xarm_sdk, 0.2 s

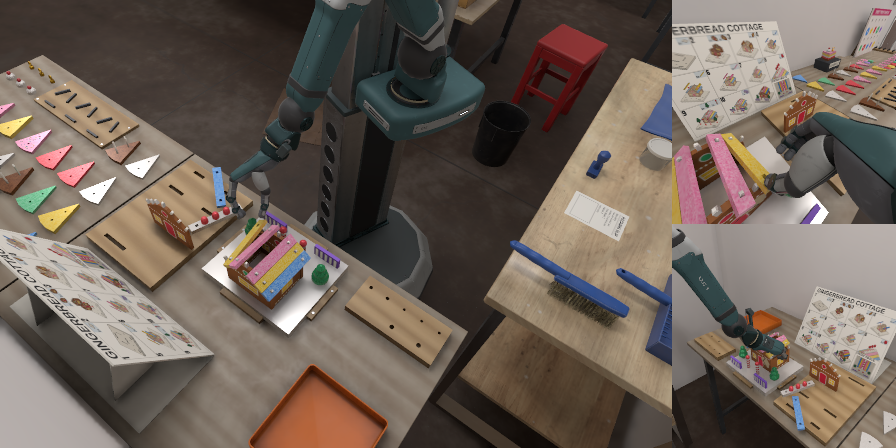R 153 -507 138, 55 -23 -80, -61 -77 -19, 33, tips 15 23 124, 21 70 125, 4 70 125. Base. Camera 766 -730 941, -49 37 -79, 53 85 7
arm.set_servo_cartesian([153.1, -506.9, 138.3, -166.8, -34.3, -45.6])
arm.set_gripper_position(289)
arm.move_thumb(14.9, 22.6, 124.5)
arm.move_index(21.2, 70.0, 125.5)
arm.move_middle(3.8, 70.4, 125.4)
base.move(0.0, 0.0, 0.0)

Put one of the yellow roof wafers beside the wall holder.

arm.set_servo_cartesian([158.1, -512.1, 138.6, -159.4, -27.3, -51.0])
arm.set_gripper_position(275)
arm.move_thumb(14.9, 23.0, 124.5)
arm.move_index(21.2, 69.7, 125.4)
arm.move_middle(3.7, 69.5, 125.0)
base.move(-0.1, 0.0, 0.0)
